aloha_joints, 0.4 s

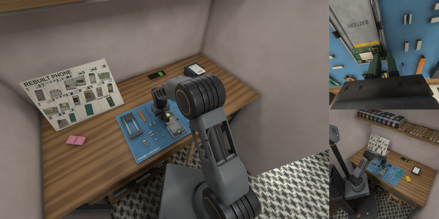R joints -35 41 97 0 42 -6, 458 278 42, 0 0 -100, -65 76 0, 18. Torso joints 526. Base. Head 10 53. Camera 13 179 696, 60 10 -80, 17 -99 0
[-0.611, 0.709, 1.691, -0.007, 0.739, -0.097, 0.19, 0.526, 0.000, 0.000, 0.000, 0.168, 0.920]

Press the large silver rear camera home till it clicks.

[-0.609, 0.727, 1.693, -0.006, 0.720, -0.098, 0.19, 0.526, 0.000, 0.000, 0.000, 0.167, 0.920]
